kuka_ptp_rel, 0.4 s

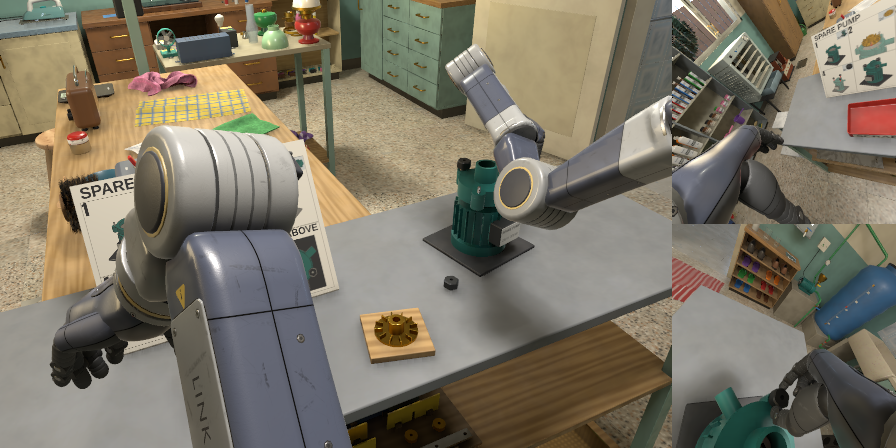R joints 21 53 33 60 -66 -108 88, 383 -579 182, 0 -1 -100, -87 -49 0, 12, tips 14 27 124, 15 65 126, 7 44 74, -10 40 66, -22 39 59. L joints 50 66 -56 107 46 -99 35, 513 239 329, 0 0 -100, -100 -3 0, 96, tips 15 12 123, 21 -106 124, 4 -106 125, -13 -107 122, -28 -104 102. Torso joints 662. Base. Camera 224 432 667, 42 -73 -53, -88 -47 -4

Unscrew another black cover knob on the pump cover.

R: PTP_REL {A1 -2.75, A2 -12.22, A3 -3.12, A4 20.06, A5 11.50, A6 12.50, A7 -32.02}
R: GRIP(0.0)
R: SET_thumb({thumb_x 0.8, thumb_y 7.0, thumb_z -2.1})
R: SET_index({index_x 0.6, index_y -5.8, index_z -2.1})
R: SET_middle({middle_x 0.0, middle_y -0.1, middle_z -3.2})
R: SET_ring({ring_x -0.4, ring_y -0.1, ring_z -2.6})
R: SET_little({little_x 0.8, little_y 0.5, little_z -2.3})
L: PTP_REL {A1 -0.05, A2 0.03, A3 -0.01, A4 0.08, A5 -0.02, A6 -0.07, A7 0.10}
